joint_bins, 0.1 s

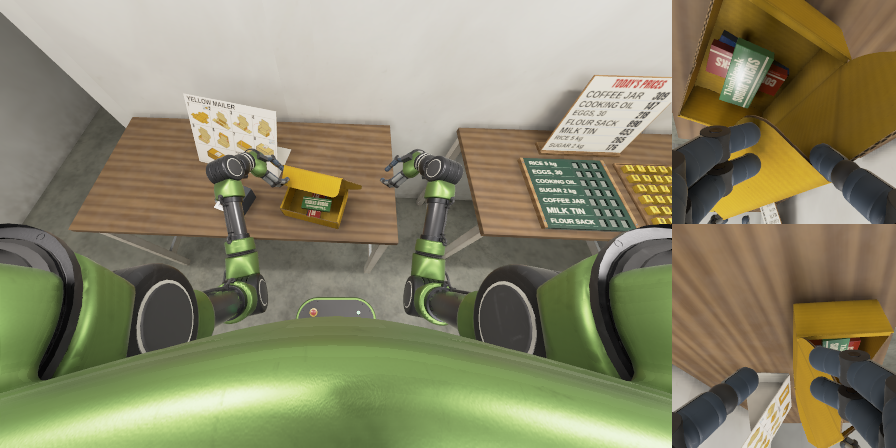R joints 11 5 108 28 -64 -166, 593 -188 230, 21 56 -80, -97 23 -10, 34, tips 0 -26 146, 12 25 146, -12 25 147. L joints 12 6 108 30 -65 -168, 594 197 230, 21 -56 -80, 97 22 10, 33, tips 0 26 145, 12 -24 146, -12 -23 147. Torso joints 708. Base. Head 0 66. Camera 93 0 910, 40 0 -91, 0 -100 0

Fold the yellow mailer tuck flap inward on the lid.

128 128 128 128 128 128 69 128 128 128 128 128 128 128 128 128 128 128 128 128 128 128 64 128 128 128 128 128 128 128 128 128 128 128 128 128 128 128
